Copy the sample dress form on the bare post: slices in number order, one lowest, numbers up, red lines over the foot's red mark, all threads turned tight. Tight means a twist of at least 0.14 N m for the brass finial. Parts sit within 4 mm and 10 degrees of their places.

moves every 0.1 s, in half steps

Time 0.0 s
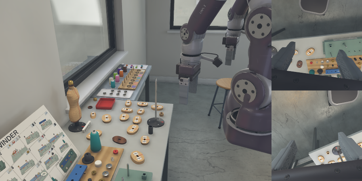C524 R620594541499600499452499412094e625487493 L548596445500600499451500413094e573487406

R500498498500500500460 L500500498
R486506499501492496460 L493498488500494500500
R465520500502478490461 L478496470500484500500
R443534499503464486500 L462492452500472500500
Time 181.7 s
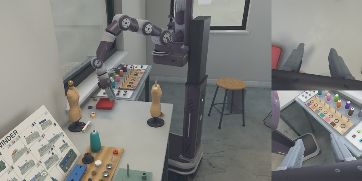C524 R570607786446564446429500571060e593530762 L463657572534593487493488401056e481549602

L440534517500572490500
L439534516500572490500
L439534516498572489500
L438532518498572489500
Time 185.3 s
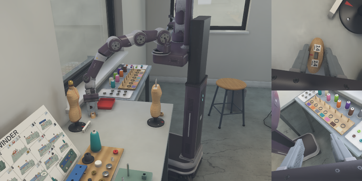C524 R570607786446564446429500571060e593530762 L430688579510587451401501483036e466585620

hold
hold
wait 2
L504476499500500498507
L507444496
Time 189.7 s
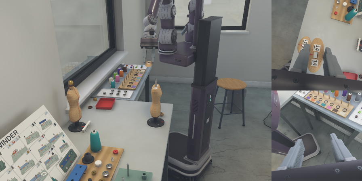C524 R612607782436564458446500584060e625530755 L517598561492587451401499515033e545502633

B475490455
B485494472
hold
hold
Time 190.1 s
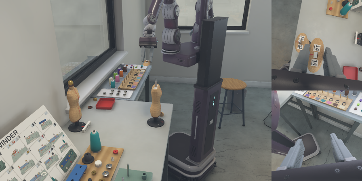C524 R624607779433564463452500588060e639530749 L514598564489587451402500522033e548502635

hold
hold
hold
hold
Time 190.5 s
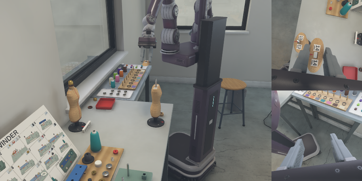C524 R623607779433564463451500587060e639530749 L514598564489587451402500522033e548502635

hold
hold
L496514501
L496530501
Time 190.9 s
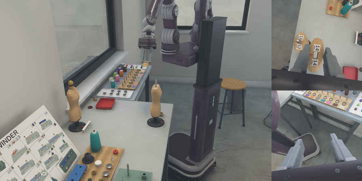C524 R623607779433564463451500587060e639530749 L514601564489587451402500522033e548502634

L496534501
L496530501
L497518503
hold
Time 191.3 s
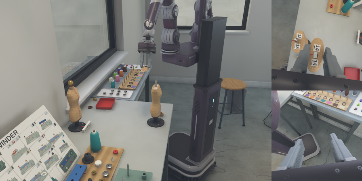C524 R623606779433564463451500587060e639530750 L513606565489587451402500522033e545504631

hold
hold
L519508482
L539516466500502498500
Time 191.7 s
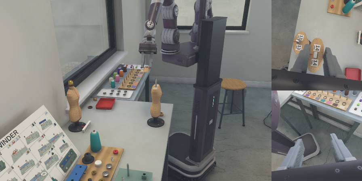C524 R623607779433564463451500587060e639530750 L515607562489587451402500522033e545504630

L549520460
L547518460
L536512470
L526508479
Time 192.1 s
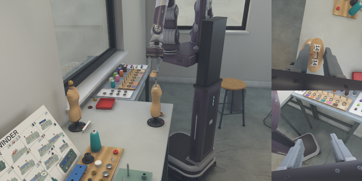C524 R624606779433564463451500587060e639530750 L524611555489587452403500523033e547506623

L518508486
L513510489
L508512494
L502516499
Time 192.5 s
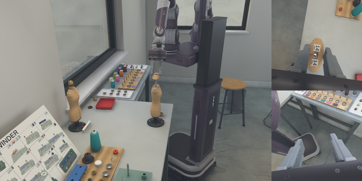C524 R623607779433564463451500587060e639530750 L527614553489587452403500523033e547508621

L500518500
L500520500
L500520502
L500520502
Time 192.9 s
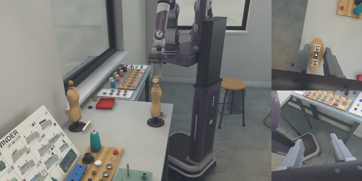C524 R623607779433564463451500587060e639530749 L527618552489587452403500523033e547513620

L500524502
L500528500
L502532500
L502534500
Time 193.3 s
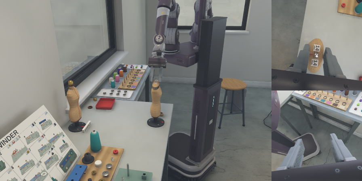C524 R623607779433564463451500587060e639530749 L526625553489587452403500523033e547519620

L502528500
L500516502
L500506502
hold
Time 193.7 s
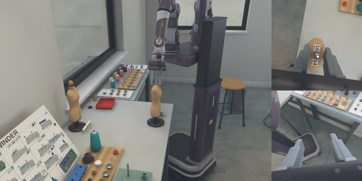C524 R623607779433564463451500587060e639530749 L526628553489587451403500523033e547523620

hold
L500502500500500500515
hold
hold
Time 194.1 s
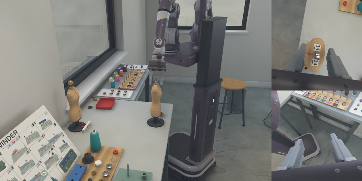C524 R623607779433564463451500587060e639530750 L527629553489587452403500523048e547523620

L500498500
L500494502
L503472515
L507452532
L512454561507496504500
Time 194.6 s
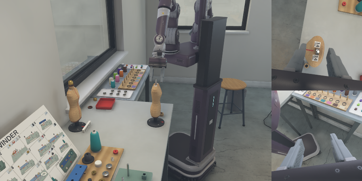C524 R623606779433564463451500587060e639530749 L528623556489587451403500523048e549518624

L514476586516490512497
L509530589520482519500
L501578574521478524500
L495574546514484518500
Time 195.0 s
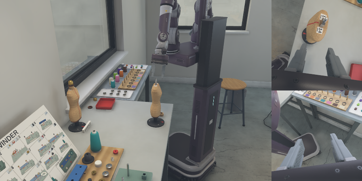C524 R624607779433564463451500587060e639530749 L530628573483590460402486510045e551517630

L496546517506490508500
L497530505500492502500e491516479
L497528503498494501500e489512477
L500530502496492501500e491518479
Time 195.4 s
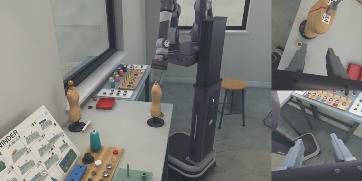C524 R623607779433564463451500587060e639529750 L529636575481590462402481504045e550522627

L500530500496492499500
L498526501498494501500e493524494
L497526503498494501500e488518481
L498528501498492501500e485518476
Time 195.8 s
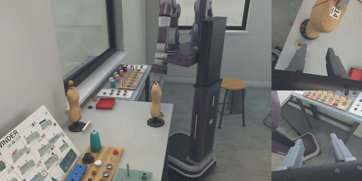C524 R623607779433564463451500587060e639530749 L529642576483590459402481499045e548526624

L497546503491488496500e468534461
L502572507480480489500e440558442
Re500498500 L512588509474474481500e414588440
L522594511467472476500
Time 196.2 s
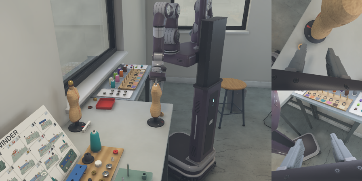C524 R624607779433564463451500587060e639530750 L530656576495585447402487488045e537539614

L530594513460470470500
L531576516461474472500
L527552515470482478500
L516526510482490489500
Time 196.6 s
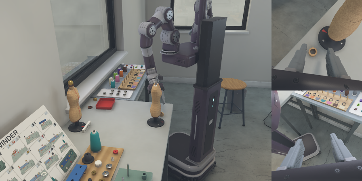C524 R623606779433564463451500587060e639530750 L536672578521567429404500472045e517565614

L507510506
L502500500
hold
L500502498
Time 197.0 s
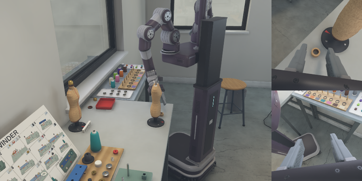C524 R623607779433564463451500587060e639530750 L537674579523564427405500470045e516568615

L500522492
L502544482
L504550476
L506544477
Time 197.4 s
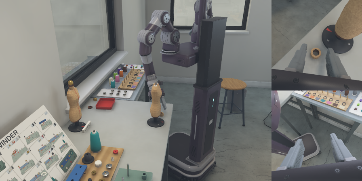C524 R623607779433564463451500587060e639530750 L538681576523564427405500470045e517576611

L504532484
L504518493
L501508496
hold
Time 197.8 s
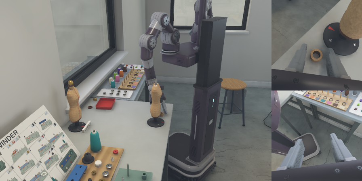C524 R623607779433564463451500587060e639530750 L538686573523564427405500470045e518581609

hold
L500498502500500500460
L500498502500500500460
L500500500500500500473
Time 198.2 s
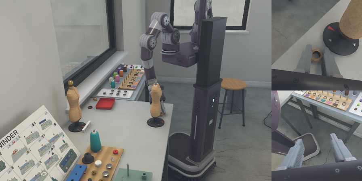C524 R623607779433564463451500587060e639530750 L538686573523564427405500470026e518581609

hold
hold
hold
Re500502500 L501472502e506472508
L499446504502500500500
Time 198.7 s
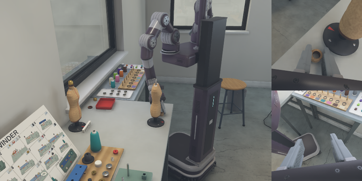C524 R623606779433564463451500587060e639530749 L539684573523565427405500470026e519579609

L494440515514502512500
L491448529530504522500
L484454539542504533500
L476458541550504539500
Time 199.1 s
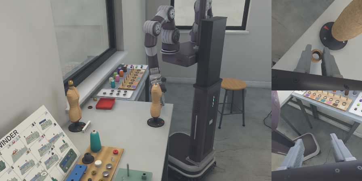C524 R623607779433564463451500587060e639530749 L536673579511580440404492472026e527558609

L471440528550504541500
L468418513546506538500
L482398500538504523500
L497386489528504505500
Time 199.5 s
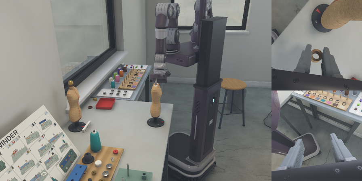C524 R624607779433564463451500587060e639530749 L531656583488594469407478470026e543534614

L501402486514502493500
Re500498500 L501432488503500488500e519466566
L500448490497498487500e511480556
L503450486493498486500e506478536
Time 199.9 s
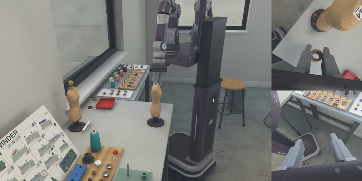C524 R623607779433564463452500587060e639530749 L531640580494596473406485469026e548523626

L503450486491498486500e501476529
L506448485487498485500
L510440484478498480500
L510434484470498478500
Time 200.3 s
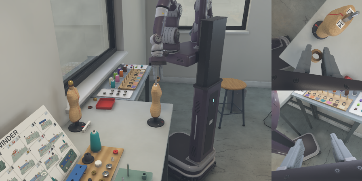C524 R623607779433564463451500587060e639529750 L533628577505593463405493469026e548517632

L512432482464498477500
L522434485459498474500
L526438486455498475500
L519448488457500481500
